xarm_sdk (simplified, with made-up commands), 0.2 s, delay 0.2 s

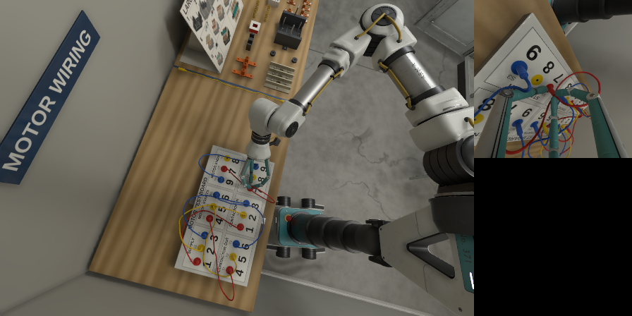R 425 -166 69, -5 61 -79, -7 79 61, 15, tips 0 -20 200, 7 8 197, -8 8 197. Base. Camera 565 -60 847, -10 -25 -96, -99 -7 12
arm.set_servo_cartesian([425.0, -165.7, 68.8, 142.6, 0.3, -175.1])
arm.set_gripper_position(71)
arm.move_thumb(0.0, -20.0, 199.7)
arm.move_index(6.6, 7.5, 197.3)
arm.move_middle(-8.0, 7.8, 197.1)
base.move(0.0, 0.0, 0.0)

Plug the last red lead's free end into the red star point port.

arm.set_servo_cartesian([425.4, -160.2, 73.4, 143.0, 0.2, -175.0])
arm.set_gripper_position(39)
arm.move_thumb(0.0, -20.2, 199.8)
arm.move_index(-6.0, 3.4, 193.1)
arm.move_middle(4.1, 3.1, 193.1)
base.move(0.2, 0.0, 0.0)
